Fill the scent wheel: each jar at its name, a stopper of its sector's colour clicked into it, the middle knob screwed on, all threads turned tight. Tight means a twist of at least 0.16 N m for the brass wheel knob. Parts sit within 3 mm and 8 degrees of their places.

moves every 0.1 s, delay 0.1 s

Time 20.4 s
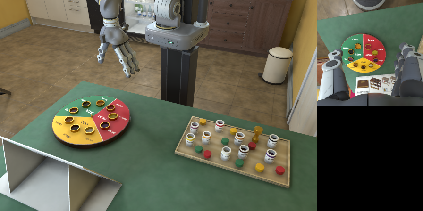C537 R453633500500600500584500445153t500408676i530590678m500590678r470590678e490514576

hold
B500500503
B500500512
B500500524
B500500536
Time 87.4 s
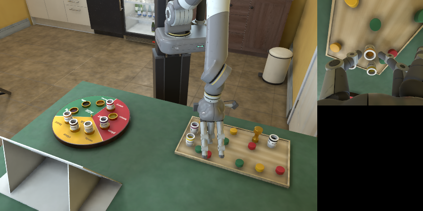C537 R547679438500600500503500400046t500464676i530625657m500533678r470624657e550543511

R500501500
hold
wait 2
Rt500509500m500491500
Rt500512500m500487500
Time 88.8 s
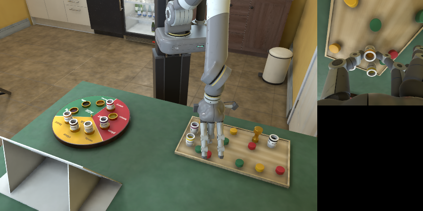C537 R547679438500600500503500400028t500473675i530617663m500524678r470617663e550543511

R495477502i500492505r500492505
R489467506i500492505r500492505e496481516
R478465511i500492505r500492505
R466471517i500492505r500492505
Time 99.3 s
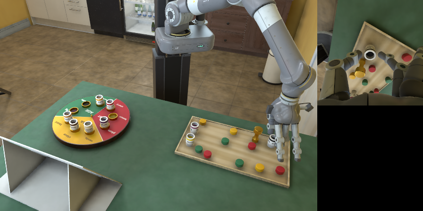C537 R613678433500600500503500400046t500465676i530624657m500534678r470625657e580563514

hold
hold
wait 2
Rt500508500m500491500
Rt500512500m500488500
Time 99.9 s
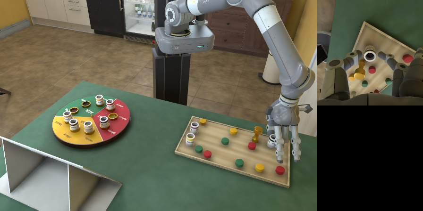C537 R613679433500600500503500400046t500465676i530624657m500534678r470625657e580563514

Rt500512500m500488500
Rt500508500
Rt500504498i500499501m500491496r500498502
Rt500509496i500495504m500482492r500493506
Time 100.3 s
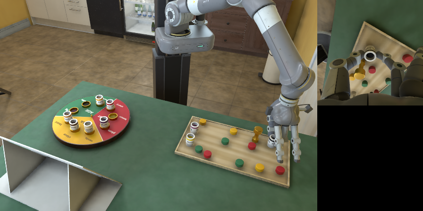C537 R613679433500600500503500400030t500473677i530624657m500526679r470625657e580563514

Rt500513494i500492507m500476489
Ri500493506m500478491r500492506
R500494500t500516495i500492506m500477492r500492506
R499485500t500516495i500491506r500492506
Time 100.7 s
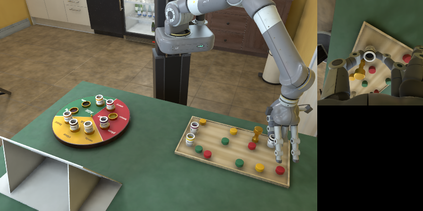C537 R613680433500600500503500400028t500472676i530618663m500523677r470618663e580563514

R497472501i500493505r500492505
R493459502i500492505r500492505
R483455506i500492505r500492505
R470460510500499500500i500494503r500492505e486465517
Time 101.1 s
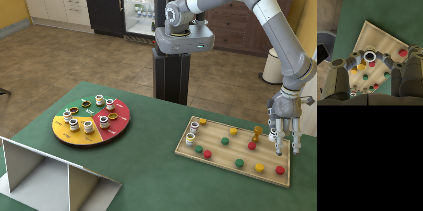C537 R612668434500600500503500400028t500473676i530609670m500524678r470607670e578556516

R458472513i500495502r500493504
R452486515501499500500i500496502r500496502
R448496516501499501500i500495503
R447499516501499501500i500494503r500498500
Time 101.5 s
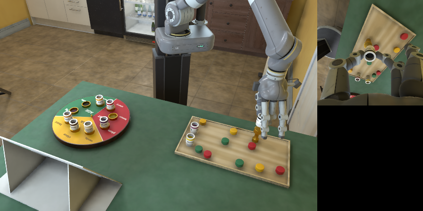C537 R595656439501600499504499400028t500473676i530601674m500524678r470599675e570541523

R447499517500498500500i500497501
R447500517r500497501
R447500517501499501500i500499500r500497501
R447500516501499501500
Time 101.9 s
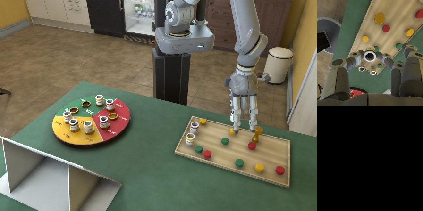C537 R571655446501600499506499400028t500473676i530596676m500524678r470597675e559531528

R447500516501498501500
R447499517
R448499516500499500500
R448500516500499500500
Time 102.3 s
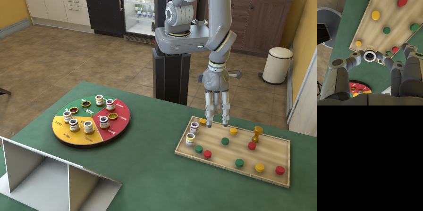C537 R548655453500600500509500400028t500473676i530595676m500524678r470594676e548525531

R447500517
R447500517501499501500
R447500517501498501500
R447499516500498500500e482496503
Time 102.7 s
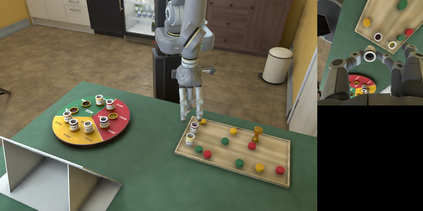C537 R524656461500600500511500401028t500473676i530595676m500524678r470594676e538521534

R447499516
R448500516500499501500
R460500513
R481500506
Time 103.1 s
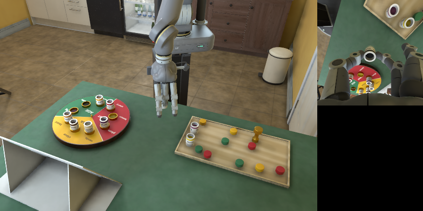C537 R501655468500600499513499401028t500473676i530595676m500524678r470594676e529519535

hold
hold
hold
R477500508500499500500
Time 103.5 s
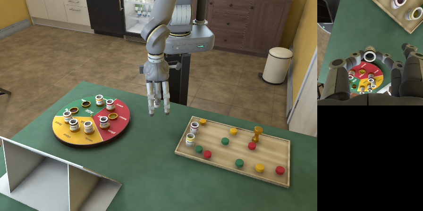C537 R496656469500600500513500401028t500473676i530595676m500524678r470594676e527519535

R455500515
R445499517500499500500
R446499516500498500500
R448500517
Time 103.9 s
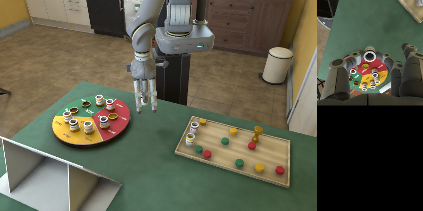C537 R480655474500600500515500401028t500473676i530595676m500524678r470594676e521519535

R447500517500499500500
R446499517500499500500
R447500516500499501500
R448500516500499501500
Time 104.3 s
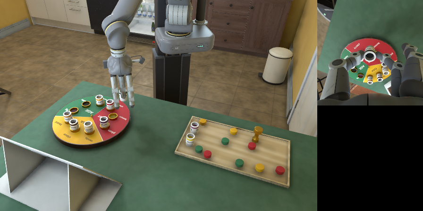C537 R457655482501600500517500401028t500473676i530595676m500524678r470594676e510521534

R448499516500499501500
R447500517500499500500
R448501517500499500500
R450506516500499501500e473516493
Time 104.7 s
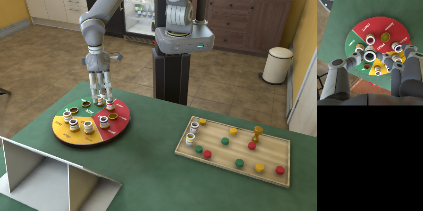C537 R434655489500600500519500402028t500473676i530595676m500524678r470594676e498525533

R453513515500499501500
R465522511
R478527507
R491524502
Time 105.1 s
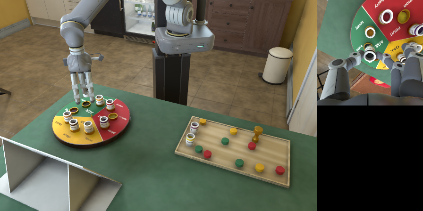C537 R414661495501600500520500402028t500473676i530595676m500524678r470594676e485533530

R498518501
R501509500
R501502500
hold
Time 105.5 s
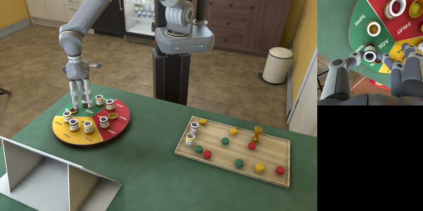C537 R411670496500600500520500402028t500473676i530595676m500524678r470594676e481537527

hold
hold
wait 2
R500501500
R500502500
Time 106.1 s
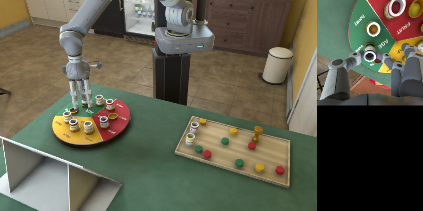C537 R411669496500600500520500402028t500473676i530595676m500524678r470594676e481537527

R500504500
R500504500
R500505500
R500505500
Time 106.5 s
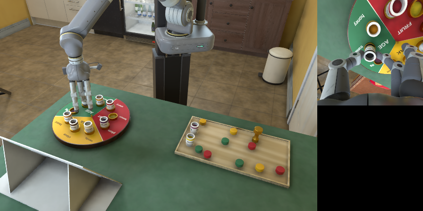C537 R411671496500600500520500402028t500473676i530595676m500524678r470594676e480538527

R501505500
R500504500
R500504501
R500505500
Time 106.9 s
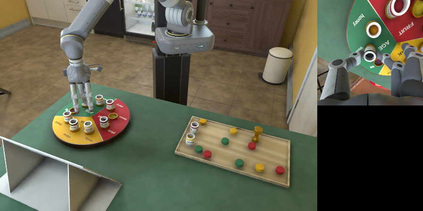C537 R411673496500600500520500402028t500473676i530595676m500524678r470594676e480539526

R500505500
R500505500
R500504500
hold
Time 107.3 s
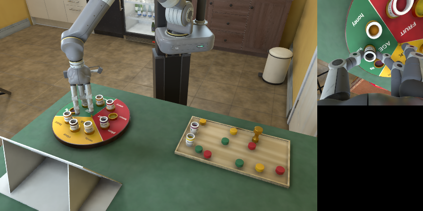C537 R411676496500600500520500402028t500473675i530595676m500524678r470594676e479540526

hold
R500501500t500508498m500488497
R500500500t500499500m500499500
R500499500t500498500m500501500
R500497500t500497500m500502500
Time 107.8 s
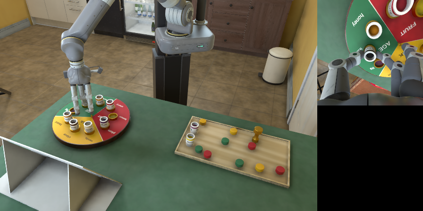C537 R411675496500600500520500402030t500472676i530595676m500525678r470594676e479540526

R500491500t500497500m500503500
R502484499t500493500i500508496m500508500r500509496
R513482494t500495500i500519490m500507500r500516491
R525484488i500520488r500517491
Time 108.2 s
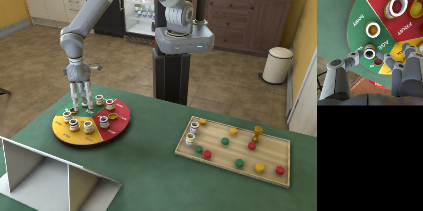C537 R412671495500600500520500402041t500467676i530599674m500530678r470599674e480538527

R538491480i500516489r500516490
R545497477t500499500i500511491r500513491
R547500476500501500500i500509493r500511491
R548500476i500506495
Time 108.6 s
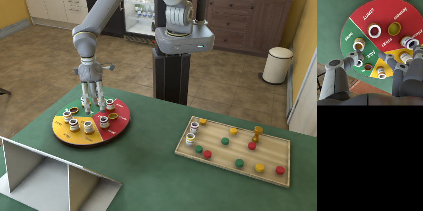C537 R429667487500600500520500402046t500465676i530620661m500533678r470618662e490533526

R548500475500501499500r500505496e529496491
R548500475e529497491
R547500476501501500500i500503497e527497494
R547500476500501500500e525497495
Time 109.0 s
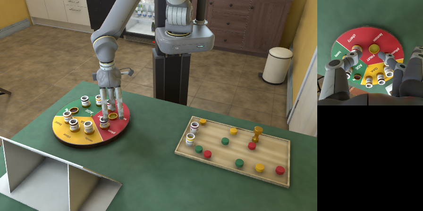C537 R451668476500600500518500402046t500464676i530621660m500533678r470625657e503530523

R547500476500501499500
R547500476500501499500
R547500475500501500500
R548500476500502500500
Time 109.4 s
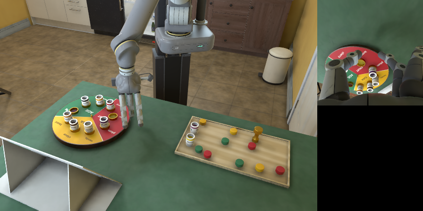C537 R471668465500600500516500401046t500464676i530622660m500533678r470625657e514529521

R548500476i500504496
R547500476
R547500476500501500500
R547500476i500503497
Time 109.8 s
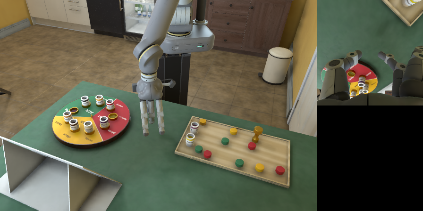C537 R492667455500600500514500401046t500464676i530622660m500534678r470625657e525531519

R547500475499501500500
R547500476499501499500
R547500477500501499500
R544501477i500503497e525513493
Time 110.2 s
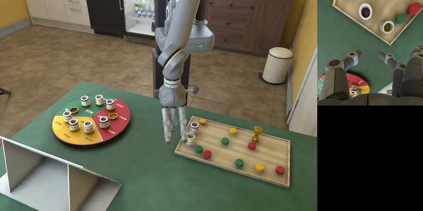C537 R513668444500600500512500401046t500464676i530621660m500534678r470625657e536534516

R539502479e522512494
R531504484
R518507491i500503497
R508509496
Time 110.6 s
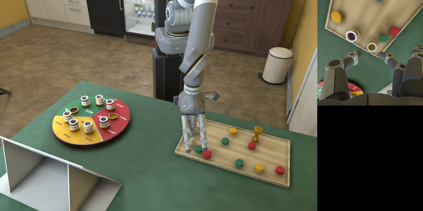C537 R529669436500600501512501401046t500464676i530620661m500534678r470625657e545539513

R503506499i500503497
Ri500503497
Ri500503497
Ri500503497
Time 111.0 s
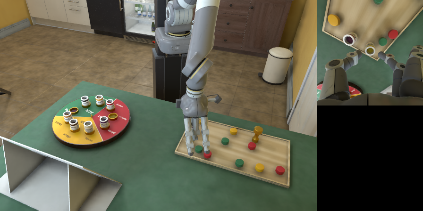C537 R530671435500600500512500401046t500464676i530618663m500534678r470625657e546541512

Ri500503497
Ri500504496
hold
Ri500506495
R500501500
R500505500
R500509500500501500500i500505496
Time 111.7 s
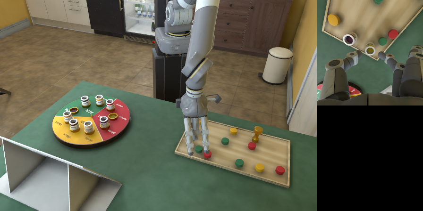C537 R530671435500600500512500401046t500464676i530617664m500534678r470625657e546541512

R500514499i500505496
R500517499i500505496
R500515500i500504496
R500509500i500503497
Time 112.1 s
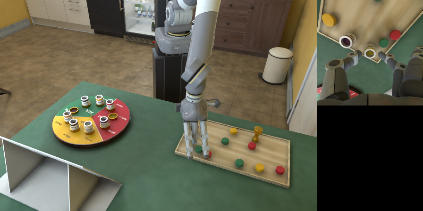C537 R530677435500600500511500401046t500464676i530622660m500534678r470625657e546544509

R500504501
hold
hold
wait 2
Rt500508500m500491500
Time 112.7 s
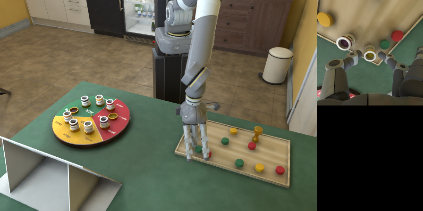C537 R530679435500600500511500401046t500464676i530624657m500534678r470625657e546545508

Rt500512500m500487500
Rt500512500m500487500
Rt500511500m500494500
Rt500503498i500499501m500493497
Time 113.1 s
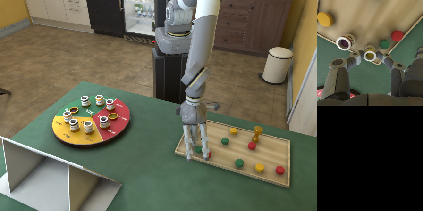C537 R530679435500600500511500401030t500473677i530624657m500525679r470625657e546545508

Rt500507496i500494505m500484493r500496503
Rt500512494i500493506m500475489r500492507
Rt500515494i500492506m500476490r500493506
R499496500i500492506m500477491r500492506
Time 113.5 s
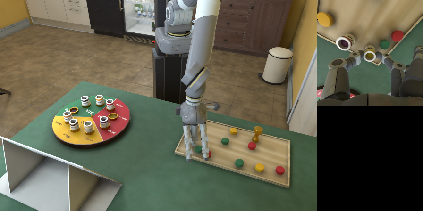C537 R530680435500600500511500401028t500472675i530619662m500523678r470620661e546545508

R499489500i500492506r500492506
R493481503500498500500t500515495i500492505r500492506
R483474508500496500500i500492505r500492505
R471475514500493500500i500492505
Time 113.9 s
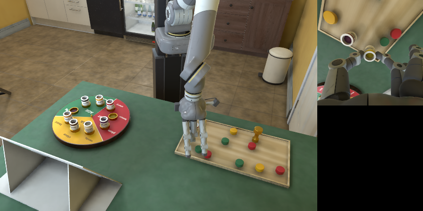C537 R528674436500600500514500401028t500473675i530609669m500523678r470611668e545543510

R461482518500490500500i500492505r500497502
R456489520500487500500i500492505r500495503
R454494520500486500500
R453497521501486500500i500496502r500497501
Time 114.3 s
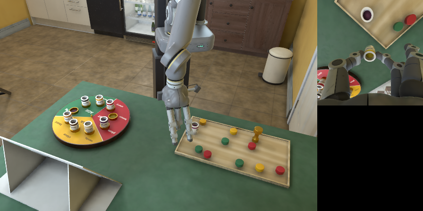C537 R511666444500600499530499405028t500473675i530600674m500523678r470604672e535534516

R454499521501486500500i500499500r500498501
R454499520500486501500i500499500r500498501
R454500521500486501500i500499500r500496502
R454500521500487500500i500497501r500497501e476497506
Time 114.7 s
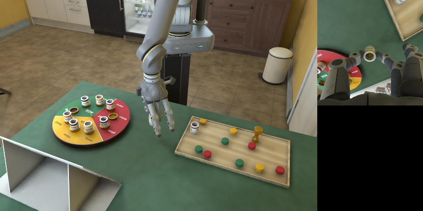C537 R490666453500600499550500414028t500473675i530597675m500523678r470601674e523530519

R454500521501487500500
R454500521501486501500r500498501
R454500521500486500500r500497501
R455500521500487500500
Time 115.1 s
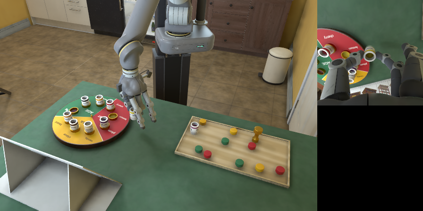C537 R470666462500600500567500426028t500473675i530595676m500523678r470597675e512529522

R456500520500489500500
R461501517500492500500
R467503514500496501500
R478505510500498501500
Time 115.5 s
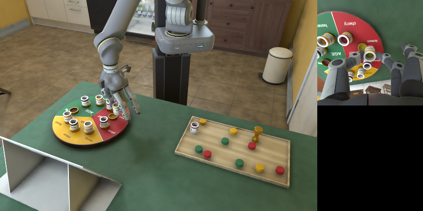C537 R451667471500600500578500437028t500473675i530595676m500523678r470595676e500530525

R489508506
R496507502
hold
hold
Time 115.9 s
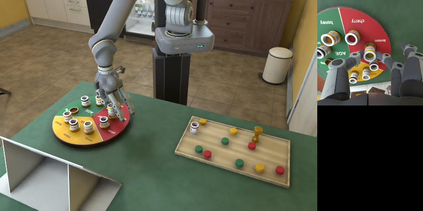C537 R447670473500600500578500438028t500473675i530595676m500523678r470595676e496532525

hold
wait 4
R501501500
R501503500
R501504500
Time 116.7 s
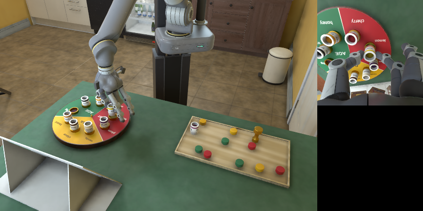C537 R447670473500600500578500438028t500473675i530595676m500523678r470595676e496532525

R500504500
R500504500
R500505500
R500505500
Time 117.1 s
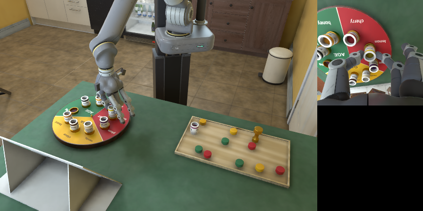C537 R447672473500600500578500438028t500473675i530595676m500523678r470595676e495533524

R500504500
R500504500
R500505500
R500505500
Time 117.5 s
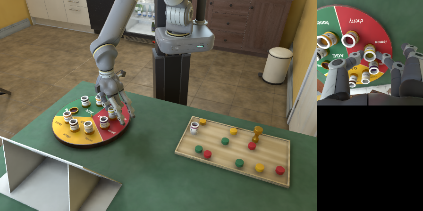C537 R447674473500600500578500438028t500473675i530595676m500523678r470595676e495534523

R500505500
R500503500
R500501500
hold
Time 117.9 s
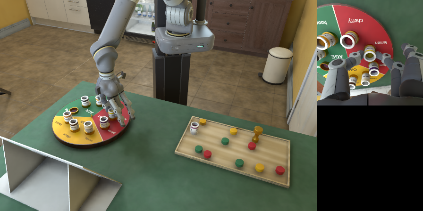C537 R447676473500600500578500438027t500473675i530595676m500523678r470595676e494535522

hold
Rt500508498m500488497
R500500500t500501500m500499500
R500499500t500498500m500501500
R500497500t500497500m500502500
R500491500t500496500m500503500
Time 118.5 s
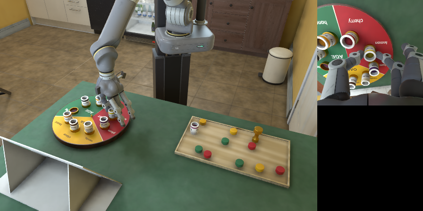C537 R447676473500600500578500438031t500472676i530595676m500525678r470595676e494535522

R502484500t500493500i500509496m500508500r500509496
R510479499t500495500i500519490r500519490
R519478496i500522486r500519489
R534486492i500518487r500518487
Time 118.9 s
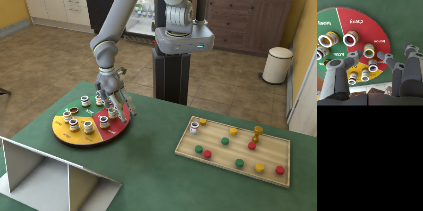C537 R449669472500600500578500438043t500466676i530604672m500532678r470604672e497531525

R546495489i500512491e526492500
R551499488i500508494r500509493e527494498
R551500489r500505496e525495498
R550500489e524496499
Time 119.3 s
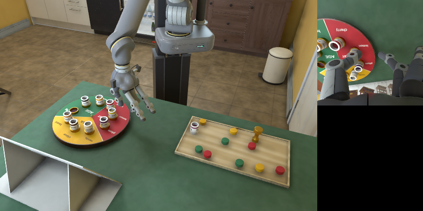C537 R467666468499600500578500438046t500465676i530623658m500534678r470622660e507527526

R551500489500500499500i500500499r500501499e523497499
R551500488e523498499
R551500489i500502498
R551500489i500505496r500502498
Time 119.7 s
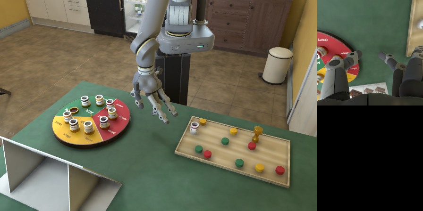C537 R489666463500600500578500438046t500465676i530621660m500534678r470623658e518525526

R550499488
R550500488i500503497
R550501489
R549502489
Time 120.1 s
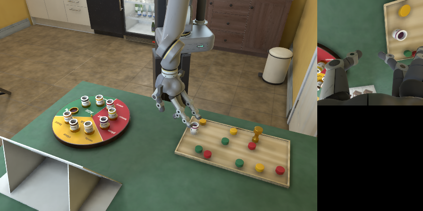C537 R512666458500600500578500438046t500465676i530625657m500534678r470623659e528525525

R547503489
R539506491
R530508493
R517509496
